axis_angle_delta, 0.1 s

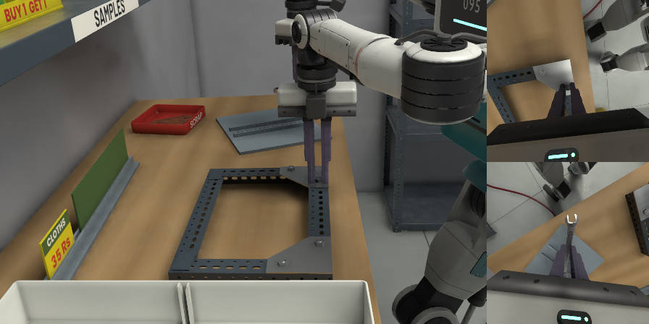R 347 -305 113, 0 0 -100, 81 59 0, 13. L 410 -13 49, 0 0 -100, -94 35 0, 12. Base. Camera 677 832 478, -14 -90 -41, -98 19 -7

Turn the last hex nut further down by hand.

right position: 0.0 0.0 0.0; gripper: 0.0
left rotation: 0.00 0.00 -1.00 6.0; gripper: 0.0
